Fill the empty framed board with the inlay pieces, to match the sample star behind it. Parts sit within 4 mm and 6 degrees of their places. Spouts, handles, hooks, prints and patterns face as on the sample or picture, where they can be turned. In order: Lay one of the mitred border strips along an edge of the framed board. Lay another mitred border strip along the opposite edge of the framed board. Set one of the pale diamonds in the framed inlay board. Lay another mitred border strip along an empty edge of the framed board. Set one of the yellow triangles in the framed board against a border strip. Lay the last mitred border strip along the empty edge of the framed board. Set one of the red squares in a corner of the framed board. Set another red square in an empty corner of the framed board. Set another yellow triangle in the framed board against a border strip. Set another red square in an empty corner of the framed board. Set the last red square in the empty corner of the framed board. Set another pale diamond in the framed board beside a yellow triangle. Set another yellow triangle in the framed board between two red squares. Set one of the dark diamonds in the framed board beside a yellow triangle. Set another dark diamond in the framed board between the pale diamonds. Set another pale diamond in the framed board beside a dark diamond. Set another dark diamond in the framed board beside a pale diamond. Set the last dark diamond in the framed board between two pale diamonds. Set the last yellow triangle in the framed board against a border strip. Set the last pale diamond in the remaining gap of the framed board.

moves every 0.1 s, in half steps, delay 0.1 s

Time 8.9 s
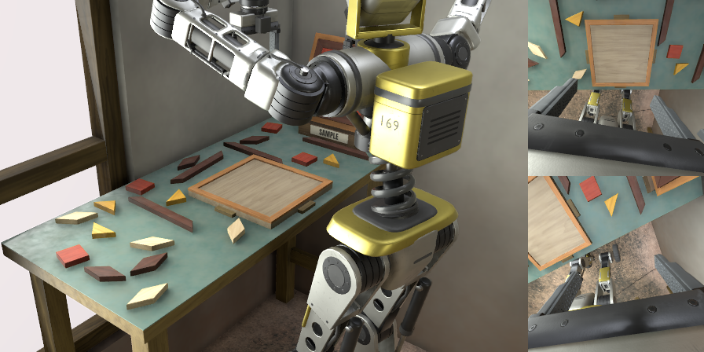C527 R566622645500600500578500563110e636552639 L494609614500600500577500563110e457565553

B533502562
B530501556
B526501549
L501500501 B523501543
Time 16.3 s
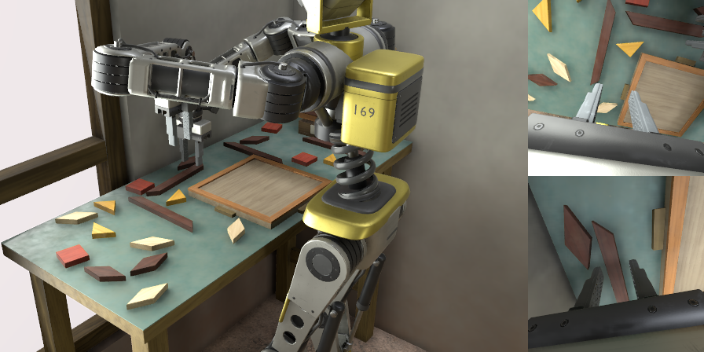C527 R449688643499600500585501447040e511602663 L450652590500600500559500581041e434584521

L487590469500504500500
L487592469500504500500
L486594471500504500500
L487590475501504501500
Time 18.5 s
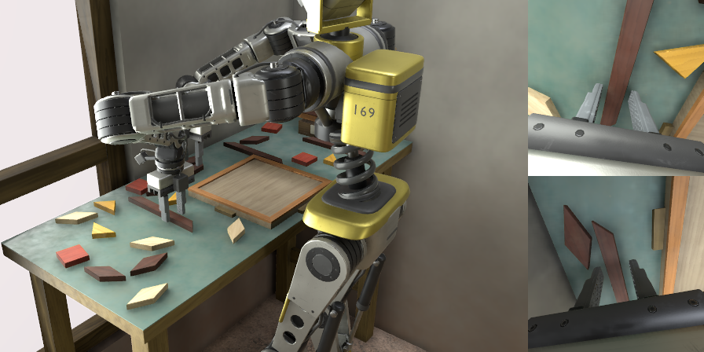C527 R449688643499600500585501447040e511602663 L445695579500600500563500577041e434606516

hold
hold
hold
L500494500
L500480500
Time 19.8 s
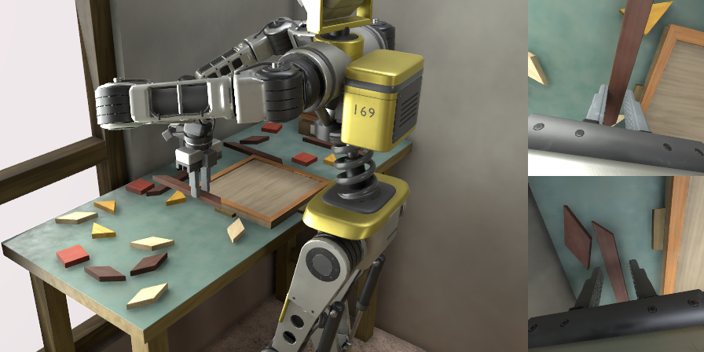C527 R449688643499600500585501447040e511602663 L465681584500600500562500578025e434602523

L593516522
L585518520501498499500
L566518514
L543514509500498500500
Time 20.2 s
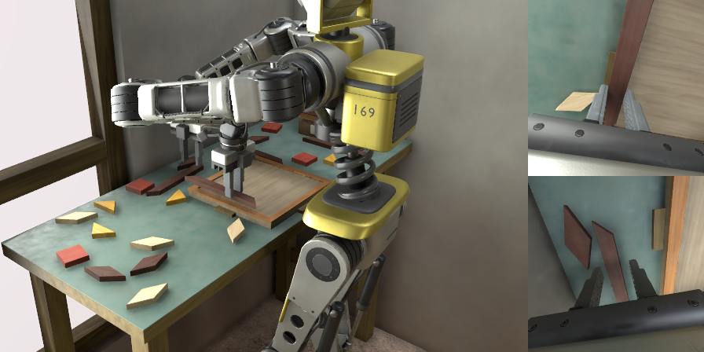C527 R449688643499600500585501447040e511602663 L484684588500600500561500579025e437608539

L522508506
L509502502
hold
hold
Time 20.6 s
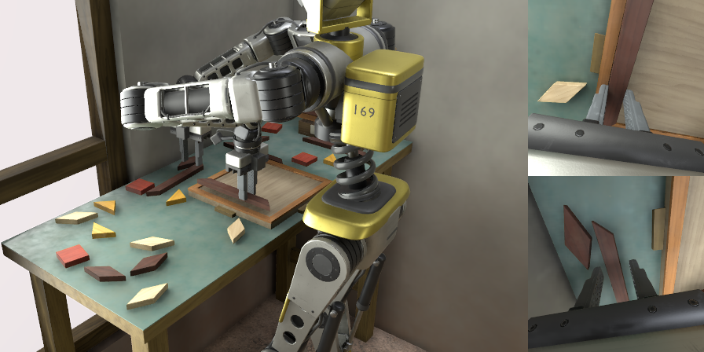C527 R449688643499600500585501447040e511602663 L491686590500600500560500580025e439611544

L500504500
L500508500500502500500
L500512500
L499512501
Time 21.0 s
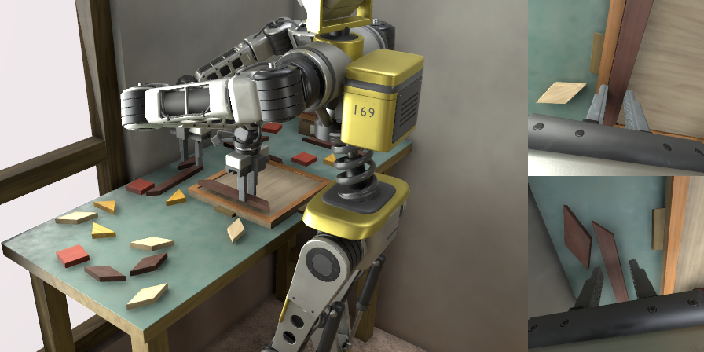C527 R449688643499600500585501447040e511602663 L491687590500600500561500580025e439611544

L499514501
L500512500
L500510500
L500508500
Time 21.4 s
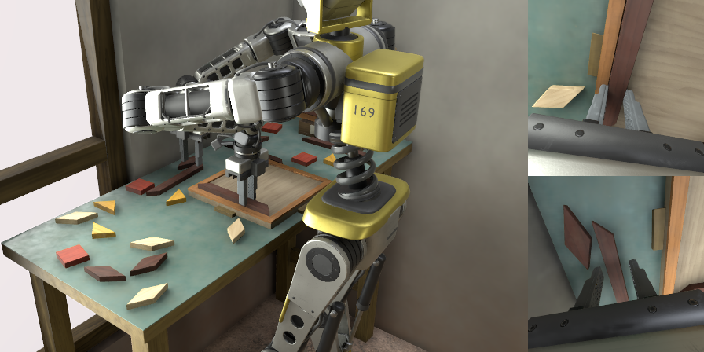C527 R449688643499600500585501447040e511602663 L491690590500600500561500579025e440613544

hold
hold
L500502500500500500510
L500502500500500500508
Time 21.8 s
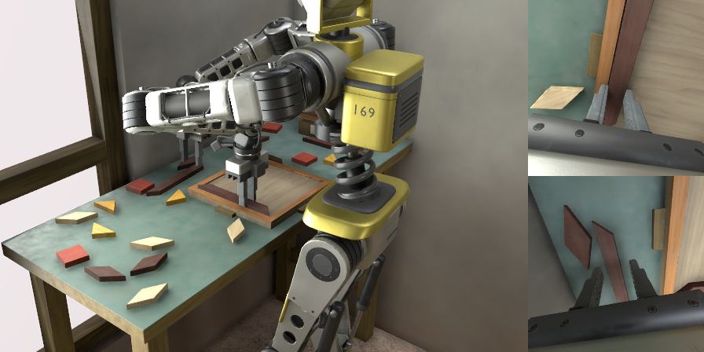C527 R449688643499600500585501447040e511602663 L491691590500600500561500579029e440613544

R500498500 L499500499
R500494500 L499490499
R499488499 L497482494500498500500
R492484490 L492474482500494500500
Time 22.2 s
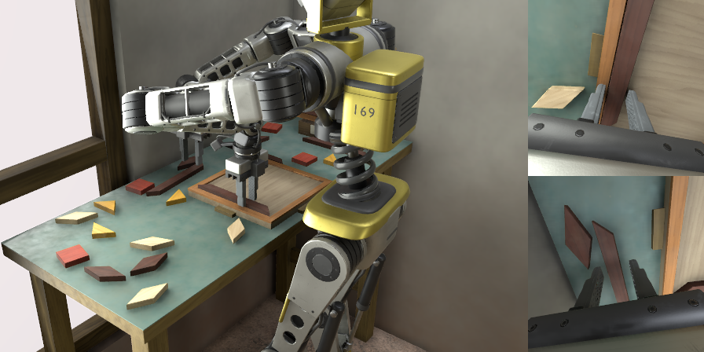C527 R449687643499600500585501447040e511602663 L490690590500600500561500579033e440613544

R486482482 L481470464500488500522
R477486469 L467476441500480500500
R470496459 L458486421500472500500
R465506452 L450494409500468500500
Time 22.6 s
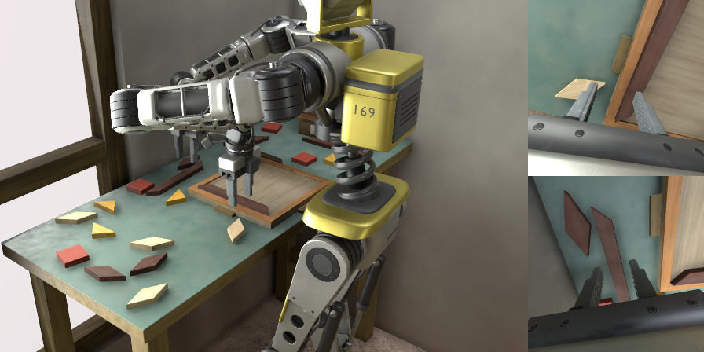C527 R446684639499600500585501447040e509601661 L487685582500600500554500584055e436609535

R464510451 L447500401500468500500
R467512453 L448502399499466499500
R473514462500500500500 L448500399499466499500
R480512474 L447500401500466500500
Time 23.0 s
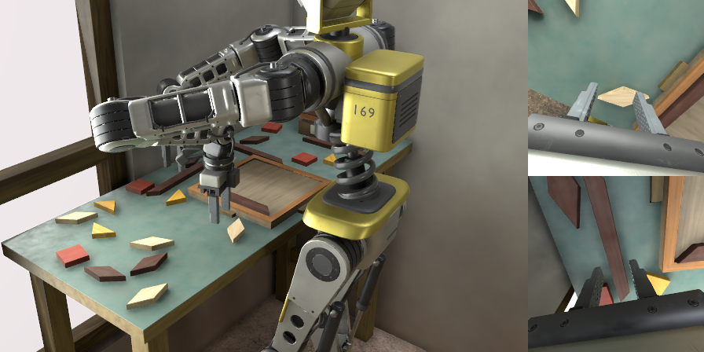C527 R439686629500600500585500447040e503604651 L476684561500600500532500595055e435606506

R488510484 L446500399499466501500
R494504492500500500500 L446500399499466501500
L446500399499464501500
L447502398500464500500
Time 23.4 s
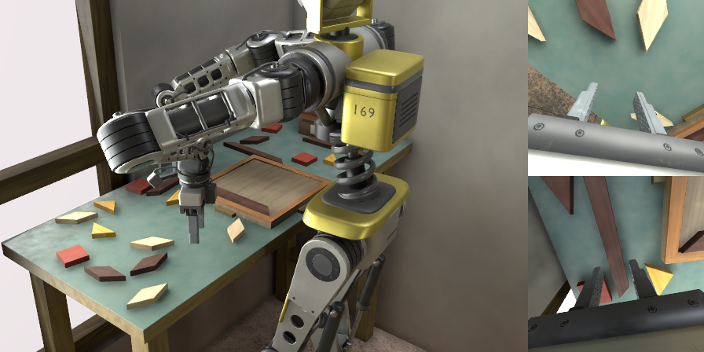C527 R436688625500600500585500447040e500607645 L463684537500600501504499600055e448601476

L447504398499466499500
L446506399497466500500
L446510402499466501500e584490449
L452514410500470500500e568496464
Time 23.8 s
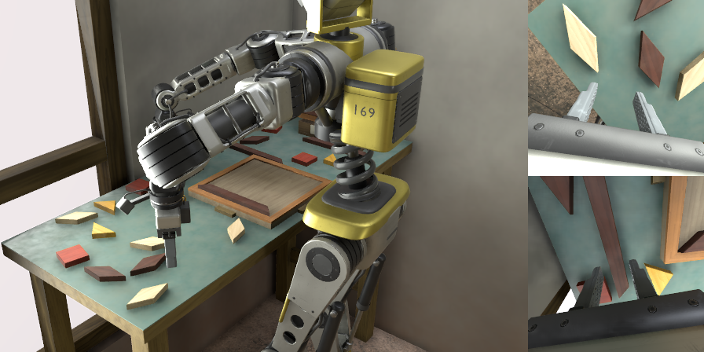C527 R436688624500600500585500447040e500607645 L453685518501600500481500598055e468596456

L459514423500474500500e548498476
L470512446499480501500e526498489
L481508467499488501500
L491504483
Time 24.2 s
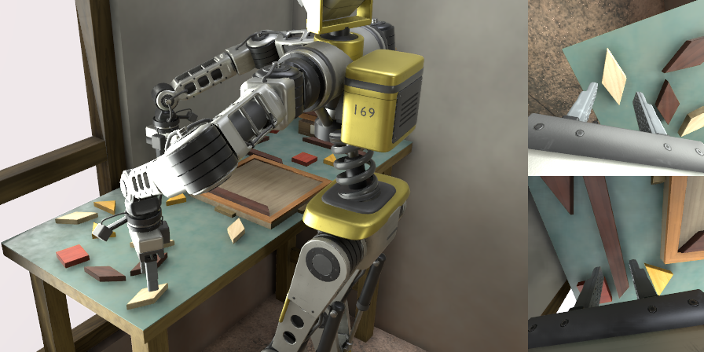C527 R436688625500600500585500447040e500607645 L445688502500600500462500592055e480596451

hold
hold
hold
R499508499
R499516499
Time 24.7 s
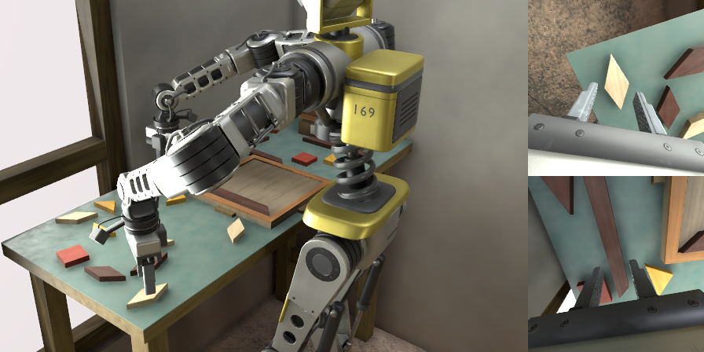C527 R436688625500600500585500447040e500607645 L443688500500600500460500592055e480596450

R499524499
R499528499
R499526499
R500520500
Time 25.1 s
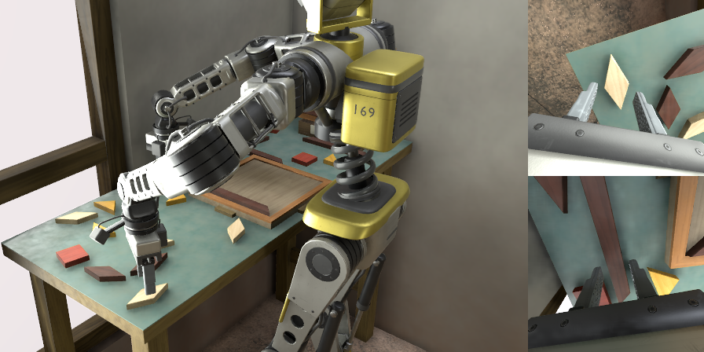C527 R436693624500600500585500447040e500610643 L443688500500600500460500592055e480596450

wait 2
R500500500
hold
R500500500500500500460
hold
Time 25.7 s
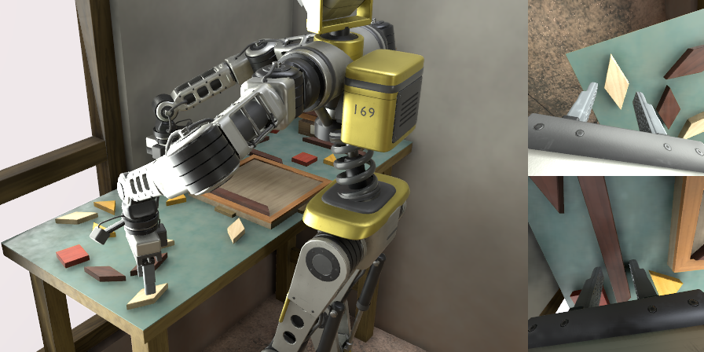C527 R436695624500600500585500447040e500612642 L443688500500600500460500592055e480596450

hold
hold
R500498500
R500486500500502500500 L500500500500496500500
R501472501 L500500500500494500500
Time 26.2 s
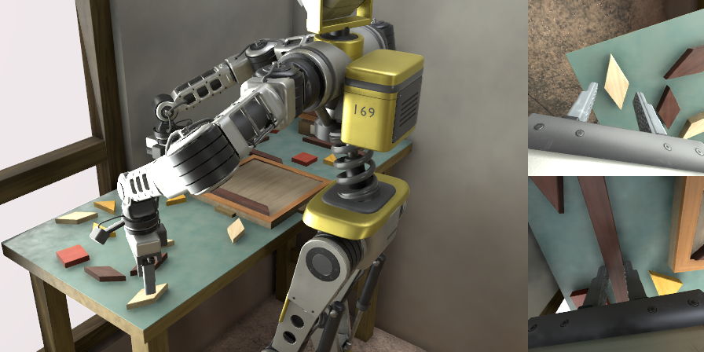C527 R436695624500600500585500447024e500612642 L443688500500600500460500592055e480596450

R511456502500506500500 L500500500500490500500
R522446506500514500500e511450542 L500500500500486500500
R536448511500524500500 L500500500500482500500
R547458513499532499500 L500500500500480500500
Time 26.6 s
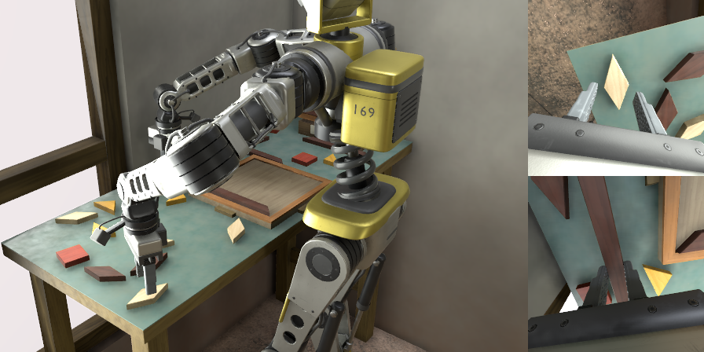C527 R438687625499600500582501442024e501605648 L443688500500600500454500589055e480596450

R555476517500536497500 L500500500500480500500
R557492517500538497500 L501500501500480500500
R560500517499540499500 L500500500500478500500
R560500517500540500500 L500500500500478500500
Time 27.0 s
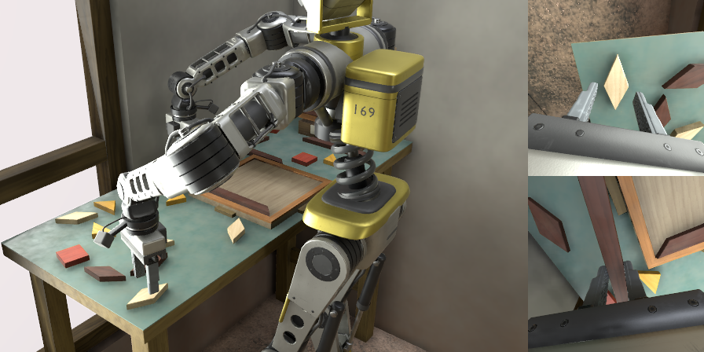C527 R449681628500600500564500424024e507597659 L443688500500600500441500581055e480596450

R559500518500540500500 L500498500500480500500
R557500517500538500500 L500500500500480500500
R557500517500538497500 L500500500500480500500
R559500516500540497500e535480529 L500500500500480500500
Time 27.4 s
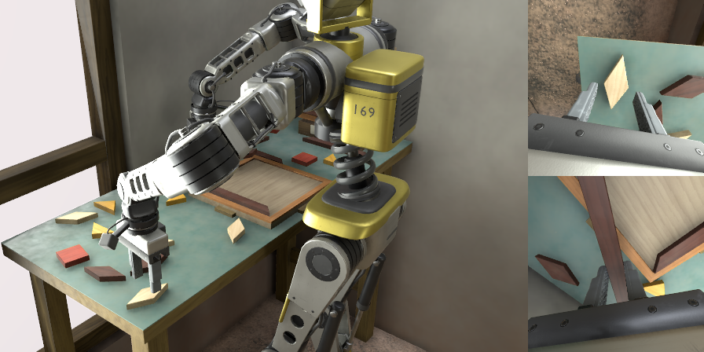C527 R460681631499600500543500409024e515593668 L443688500500600500430500572055e480596450

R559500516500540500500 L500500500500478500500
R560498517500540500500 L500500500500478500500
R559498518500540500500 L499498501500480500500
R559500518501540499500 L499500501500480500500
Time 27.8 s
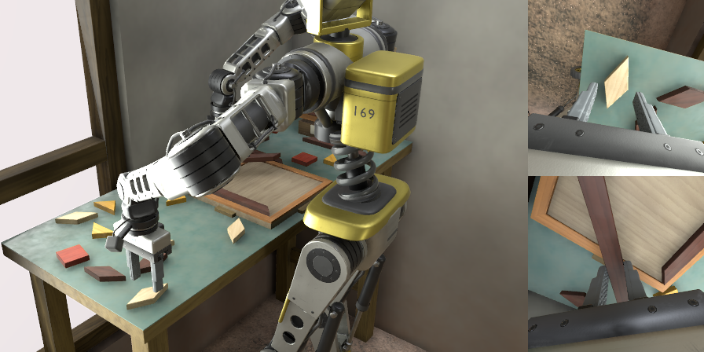C527 R474681635500600500511500401024e524590675 L443688500500600500419500558055e481596450

R557500517500538497500 L500500500500480500500
R559500516499538499500 L500500500500480500500
R560502517500540500500 L500500500500480500500
R560504517500540500500 L500500500500484500500
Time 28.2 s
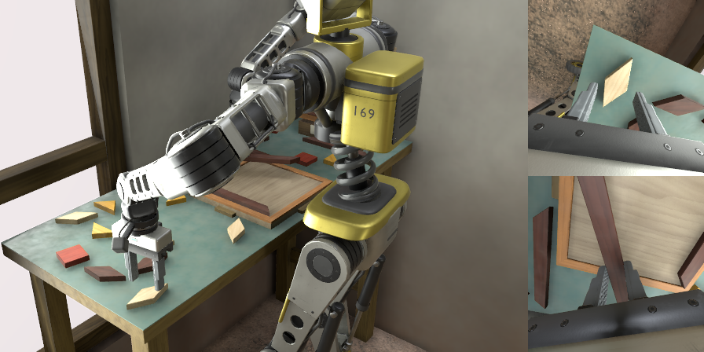C527 R487681639500600499482499402024e533589680 L443688500500600500411500545055e480596450

R557508517501540499500e561524525 L500500500500488500500
R557514517501538499500 Le501502501
R553518516499534499500e557528517 L500500500500498500500
R546518512499530499500e554530511
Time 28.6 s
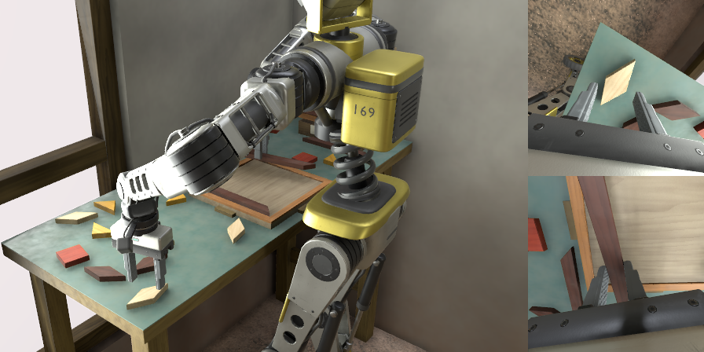C527 R500683643500600500454500411024e546592685 L443688500500600500407500537055e480596450

R533514508500522500500
R519512506500514500500
R509508502
hold
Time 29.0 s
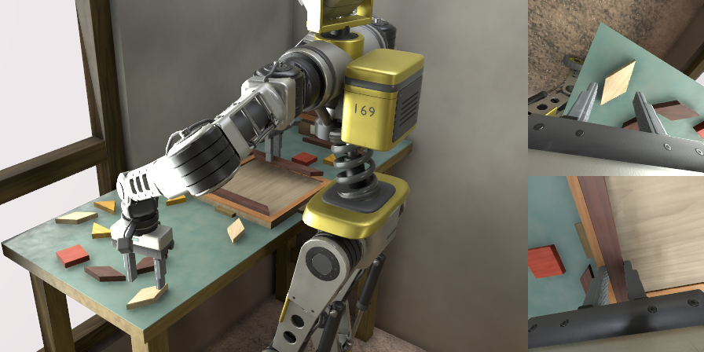C527 R507686645500600499439499420024e555597687 L443688500500600500407500537055e480596450

hold
hold
R500502500 L500508500
R500506500 L500514500
R500510500 L500522500
